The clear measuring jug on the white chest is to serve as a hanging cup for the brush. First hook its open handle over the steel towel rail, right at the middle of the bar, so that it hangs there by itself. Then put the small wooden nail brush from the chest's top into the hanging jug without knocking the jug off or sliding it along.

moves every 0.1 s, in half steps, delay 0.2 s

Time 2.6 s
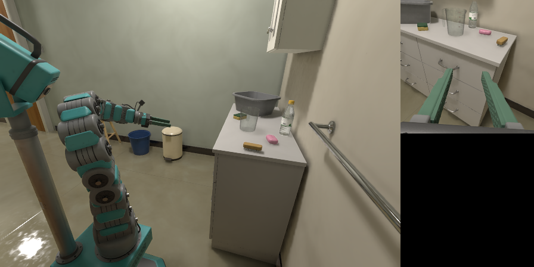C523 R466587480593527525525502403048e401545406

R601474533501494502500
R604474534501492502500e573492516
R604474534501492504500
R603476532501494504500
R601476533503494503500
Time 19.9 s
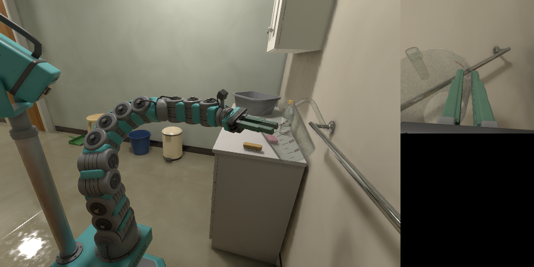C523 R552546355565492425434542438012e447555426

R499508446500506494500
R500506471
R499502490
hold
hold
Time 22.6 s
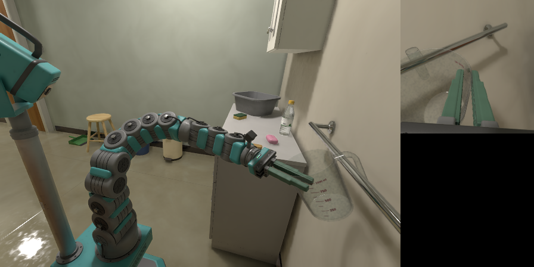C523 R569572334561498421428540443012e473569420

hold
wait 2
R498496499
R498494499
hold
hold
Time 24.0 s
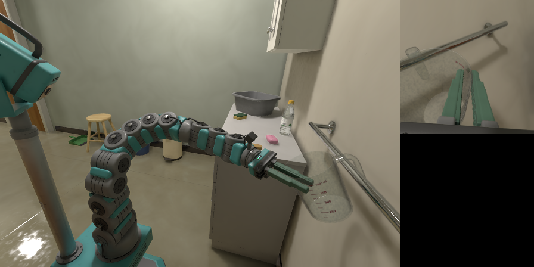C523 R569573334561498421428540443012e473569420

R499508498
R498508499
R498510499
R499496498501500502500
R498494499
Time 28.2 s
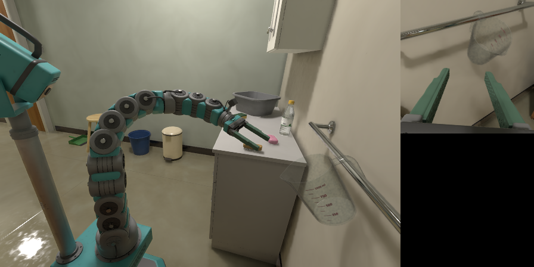C523 R559572391571530436430518431060e450546424

R506534605510480526500
R509534608508478527500
R508534606507478525500
R510534605509478522500
R510536603507478523500
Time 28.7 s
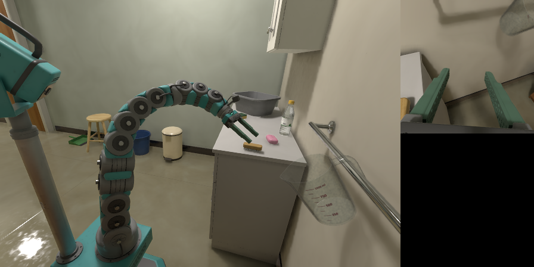C523 R560581421570553452440506420060e457543427

R512534605506478521500
R510538599506478519500
R510534589507480517500
R509522566505488509500
R504514543501494504500
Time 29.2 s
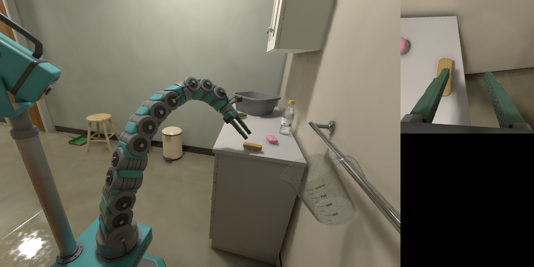C523 R563591450564570469457500410060e469547436

R501506518
hold
hold
hold
hold
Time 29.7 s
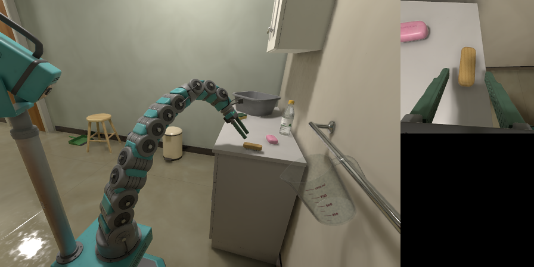C523 R564595461563573474463499407060e473550442

hold
R499498498
R501498496
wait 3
R501508498
R507518496
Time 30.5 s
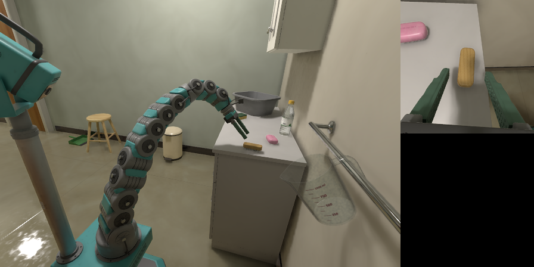C523 R565595460563573474463499407060e473550441

R512530492
R516540491
R518546491
R518544491
R515532494
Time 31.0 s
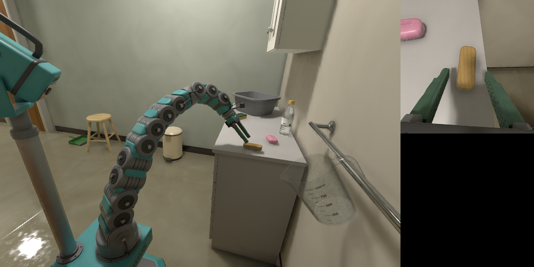C523 R567602459563573474463499407060e475552441

R509522495
R503512495
hold
hold
R498498501502500499460
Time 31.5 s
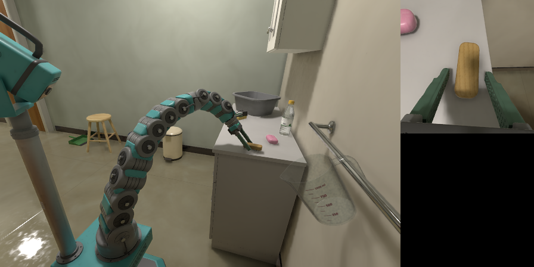C523 R571610458563573474463499407060e477555440

R500498500502500499460
R499498498500500500460
hold
hold
hold
hold
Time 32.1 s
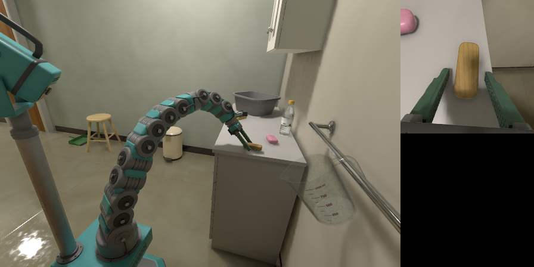C523 R571610458563573474463499407060e477554440

R498498501500500500460
R498498501500500500460
R499498498500500500461
hold
hold
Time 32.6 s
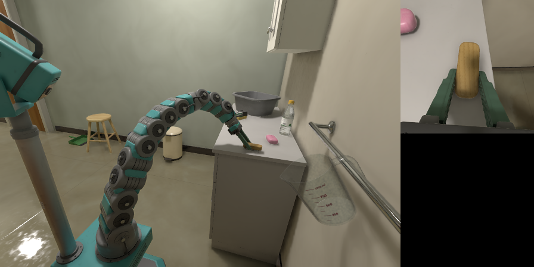C523 R571610458563573474463499407036e477555440

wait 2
R495482497
R493464490
R488440474504502499500
R485422456506506500500
R484416438508508500500
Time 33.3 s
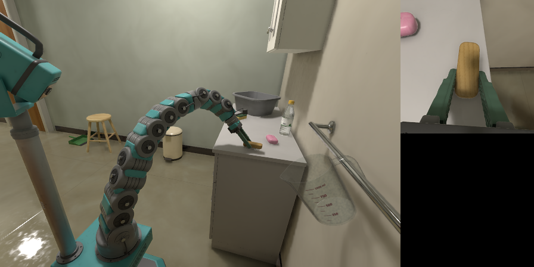C523 R570607457563574474463499407035e477553439

R484422425510508499500
R483428413510508499500
R484434409508510500500
R485442406508510500500
R484446403510510499500
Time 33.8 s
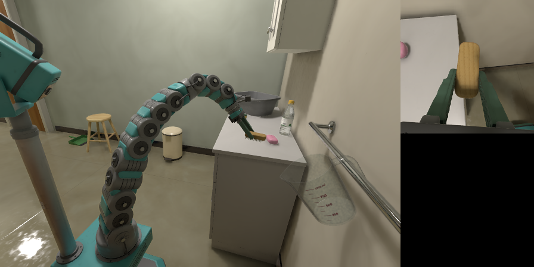C523 R566586440561576477457508410035e472542424

R483448401510510499500
R484450403508510500500
R483450401508510500500
R481450401508508500500
R481454401508510500500
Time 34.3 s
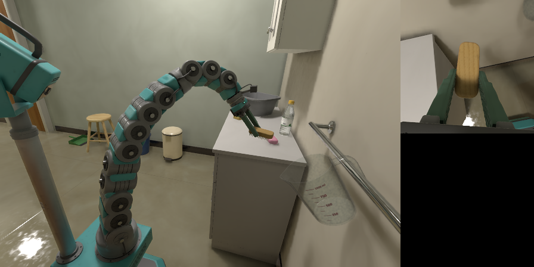C523 R563572414560577479449516415035e467535405

R483458399508510500500
R483462399508510500500
R484466396510510499500
R490470395510510499500
R498480394509510502500
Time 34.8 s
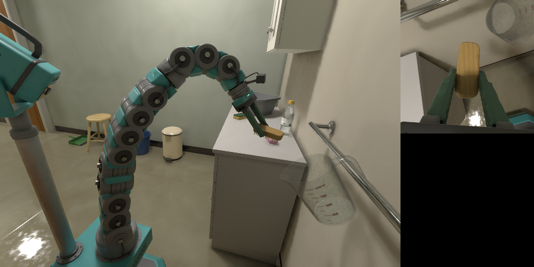C523 R558560386558579481442523422035e464531388

R512494399507510502500
R520500406506508500500
R521506431504506499500
R515506458
R507502481
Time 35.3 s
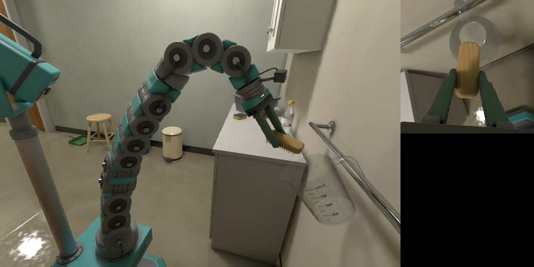C523 R559556358556581484436530429035e471533377

R503500497
hold
hold
hold
hold
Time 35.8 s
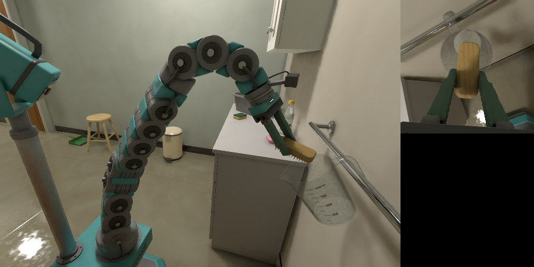C523 R562557352556581483435530430035e475535375

R497500503
R497500505
hold
hold
hold
R506510500502500501500
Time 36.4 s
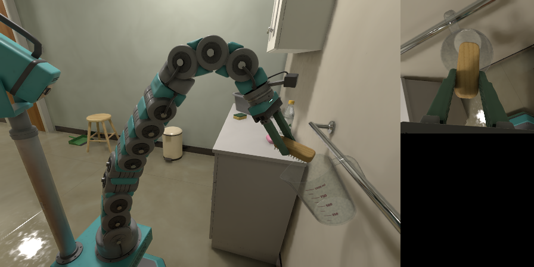C523 R562557353556581483435530430035e474534375

R518524497504498505500e525512493
R529542493506496507500e542518488
R536554487509496508500e554528484
R540556488511494507500e558532479
R541552484509496508500e562532476
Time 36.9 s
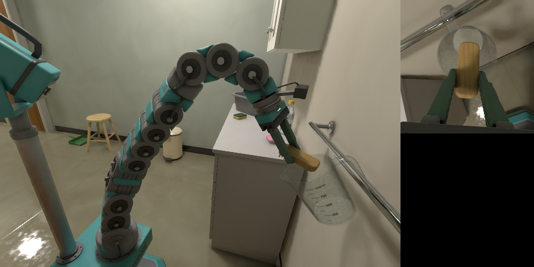C523 R567564352553584488435530430035e479537374

R538546480509496508500e560534470
R536548479507496508500e556536469
R528540481506496505500e542528471
R523530487505498503500e530522474
R516522491504498501500e518514476
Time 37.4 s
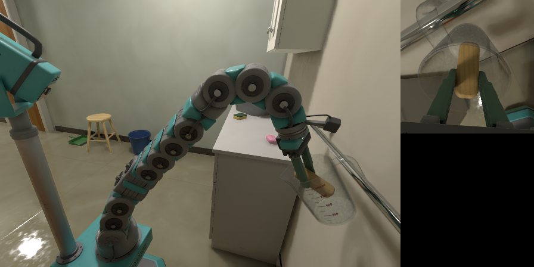C523 R578579347546589496435530430035e496546367

R515524494502498501500e511508480
R512522497502500501500e510506485
R510518497502500501500e511508486
R504512501e508504493
R500504500e505502496
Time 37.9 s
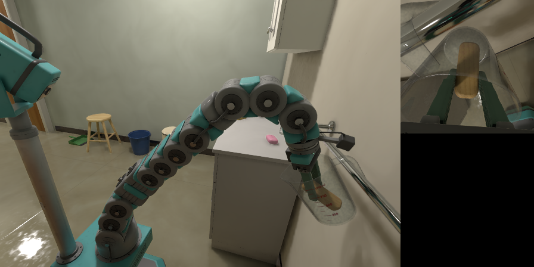C523 R582586344544590499436531430035e501550362

Re503500497
hold
R499500502500500500512
hold
hold
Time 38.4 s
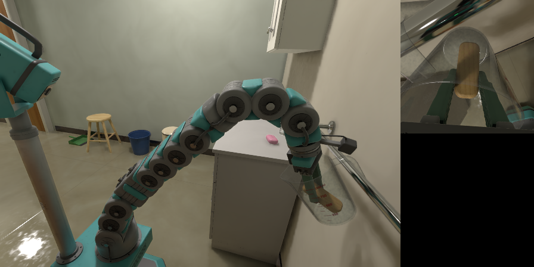C523 R583587344544590500436531430035e501551361

hold
hold
hold
R499496502
R491486505e491490498
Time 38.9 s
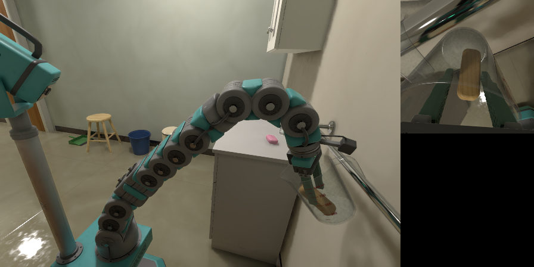C523 R583587344544590500436531430047e501550361

R484472509497500497500e475476501
R469452513494502493500
R458436521493504490500
R452430527492504488500
R450432527490504488500
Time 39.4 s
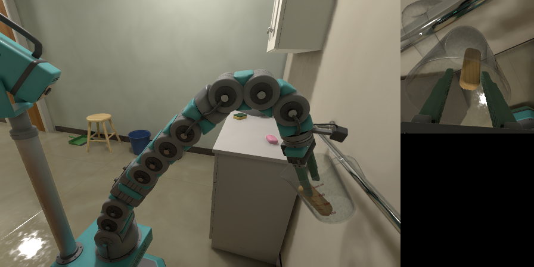C523 R578580346547588497436531430047e495546362

R448430522490504486500
R447432520490504486500
R439444518490504488500
R436456517493504490500
R443472513496504493500
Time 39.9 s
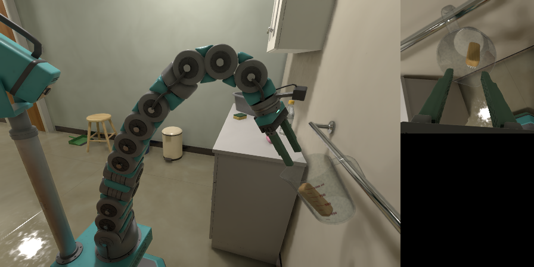C523 R564562352557581487437532429047e474533371

R461488509497502497500
R481496506498500499500
hold
hold
hold
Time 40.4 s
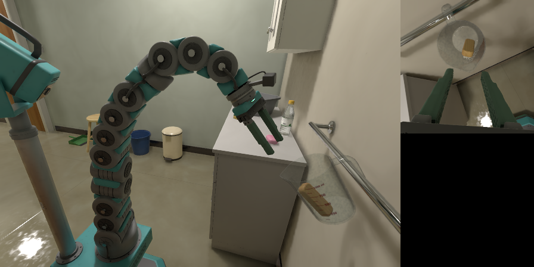C523 R553557354561578483437533429047e457528375

hold
hold
hold
hold
hold
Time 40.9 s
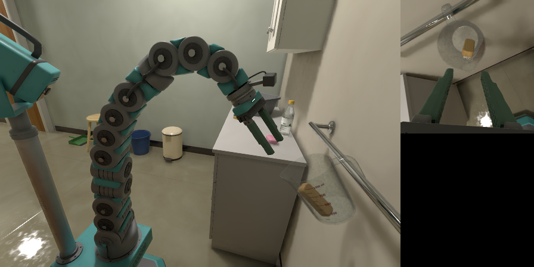C523 R554557354560578483437533429047e457528375

hold
hold
hold
hold
hold
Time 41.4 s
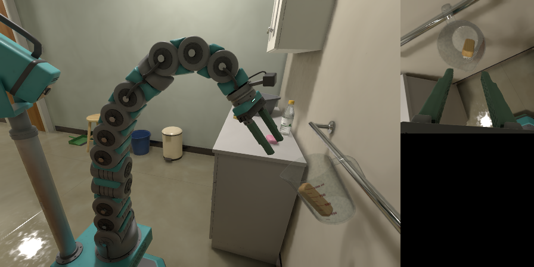C523 R554557354560578483437533429047e457528375

done
